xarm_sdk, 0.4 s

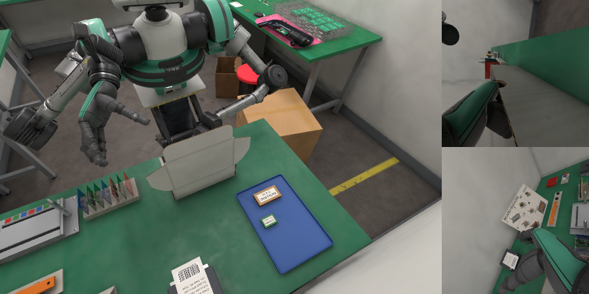R 483 -220 365, 86 34 -37, 26 -93 -26, 96, tips 15 -12 123, 21 106 124, 4 106 125, -13 107 122, -28 104 102. L 408 -101 16, 61 -25 -75, 37 93 0, 27, tips 14 -18 124, 15 -75 125, 6 -45 63, -10 -43 56, -22 -42 51. Base. Camera 839 -169 692, -57 28 -77, 46 89 -3
right.set_servo_cartesian([482.7, -220.0, 364.7, -145.6, -63.0, -16.0])
right.set_gripper_position(850)
right.move_thumb(14.9, -12.0, 123.1)
right.move_index(21.1, 105.6, 124.2)
right.move_middle(3.9, 106.3, 125.3)
right.move_ring(-12.6, 106.7, 121.6)
right.move_little(-28.1, 104.4, 102.2)
left.set_servo_cartesian([407.6, -101.0, 15.7, 179.9, 41.3, 158.0])
left.set_gripper_position(241)
left.move_thumb(14.4, -17.5, 123.9)
left.move_index(14.6, -74.5, 125.1)
left.move_middle(6.2, -44.9, 62.8)
left.move_ring(-9.9, -43.1, 55.9)
left.move_little(-21.9, -41.7, 50.7)
base.move(0.0, 0.0, 0.0)

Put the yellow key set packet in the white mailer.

right.set_servo_cartesian([482.7, -220.0, 364.8, -145.6, -63.0, -16.0])
left.set_servo_cartesian([407.9, -101.0, 24.2, 179.8, 41.2, 157.9])
left.set_gripper_position(337)
left.move_thumb(15.4, -11.7, 124.0)
left.move_index(15.5, -84.1, 125.1)
left.move_middle(6.2, -44.0, 73.4)
left.move_ring(-9.8, -40.8, 65.2)
left.move_little(-20.8, -39.6, 58.4)
base.move(0.0, 0.2, 0.0)
